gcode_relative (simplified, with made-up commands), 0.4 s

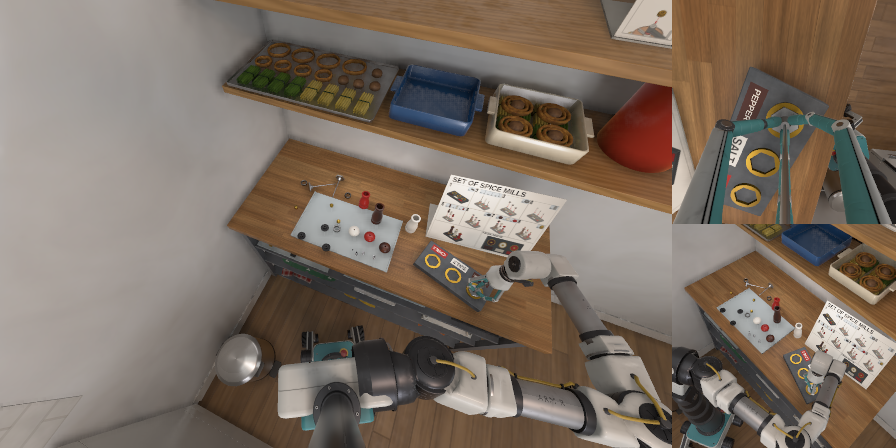R 249 -582 50, 1 -1 -100, -63 78 -1, 11, tips 0 -10 198, 12 6 198, -9 7 198. Base. Camera 62 -10 1009, 49 -5 -87, -10 -100 0

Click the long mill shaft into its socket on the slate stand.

G91 G1 X1.0 Y-0.2 Z16.1 A0.0 B0.0 C0.0 S0.0
M100 (thumb) 0.0 -4.6 1.6
M100 (index) 5.9 3.2 2.3
M100 (middle) -4.7 2.6 2.2
